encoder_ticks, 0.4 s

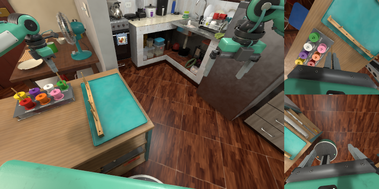R joints 115 51 -93 108 -70 101 -121, 521 -247 325, 0 0 -100, 0 -100 0, 110. L joints 96 70 -83 87 92 -104 -10, 575 536 242, -1 0 -100, -46 -89 1, 5. Torso joints 567. Base. Camera 134 11 579, 68 9 -72, 13 -99 0
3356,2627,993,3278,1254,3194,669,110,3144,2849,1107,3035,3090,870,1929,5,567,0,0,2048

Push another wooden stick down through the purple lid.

3356,2627,993,3277,1254,3194,668,110,3155,2881,1132,2904,3044,833,1759,0,567,0,0,2048
